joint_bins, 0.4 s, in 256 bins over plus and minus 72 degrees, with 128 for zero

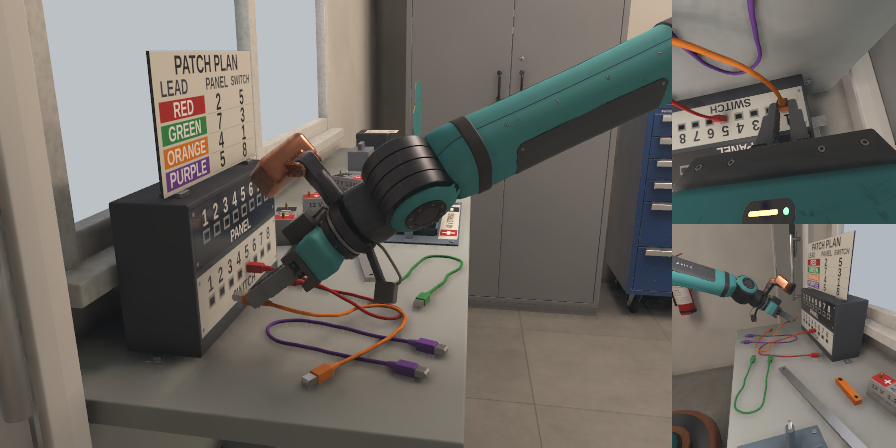R joints -13 -9 122 -42 22 51, 698 95 74, 79 -7 -61, 8 100 -1, 14. Camera 526 750 349, 11 -95 -27, -99 -11 -2

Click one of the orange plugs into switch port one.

129 130 127 127 127 129 0
